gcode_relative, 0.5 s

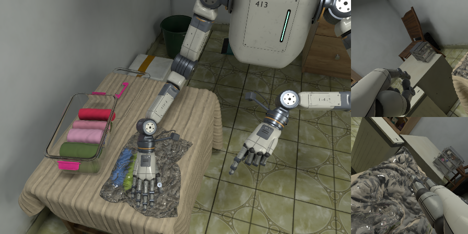R 461 -286 493, 12 1 -99, 95 29 11, 30, tips 55 104 74, 27 143 96, 5 154 101, -18 145 97, -39 120 89. L 427 22 708, 33 -12 -93, -87 35 -35, 0, tips 32 -78 94, 29 -110 121, 5 -40 64, -10 -38 58, -22 -38 55. Camera 979 1 1458, -65 -23 -72, -31 95 -2

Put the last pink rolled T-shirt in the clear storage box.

T1 G91 G1 X13.8 Y-7.7 Z-0.4 A0.0 B0.0 C0.0 S28.7
T1 M100 (middle) -1.2 -1.1 1.4
T1 M100 (little) 0.1 0.8 -2.2
